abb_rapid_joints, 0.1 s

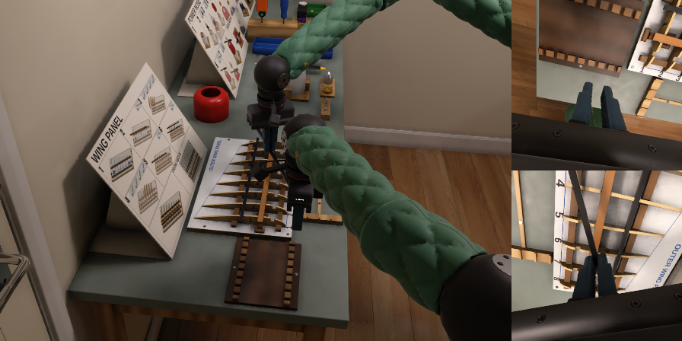R joints 112 21 -121 88 -68 69 112, 851 -25 75, 0 0 -100, 81 59 0, 6. L joints 119 53 -120 115 102 -77 69, 699 269 117, 0 0 -100, 21 -98 0, 14. Torso joints 503. Camera 535 1076 878, 24 -75 -61, -95 -32 2
T_ROB_R: MoveAbsJ [112.0,20.9,-121.0,88.2,-68.1,69.1,111.7], vmax, fine, tool0;
T_ROB_R: g_MoveTo 5.8;
T_ROB_L: MoveAbsJ [118.7,53.0,-119.6,115.4,102.2,-77.3,68.7], vmax, fine, tool0;
T_ROB_L: g_MoveTo 13.8;
Set_torso [502.9];

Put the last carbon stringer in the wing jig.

T_ROB_R: MoveAbsJ [113.0,19.5,-121.6,90.0,-67.1,67.6,124.1], vmax, fine, tool0;
T_ROB_R: g_MoveTo 0.0;
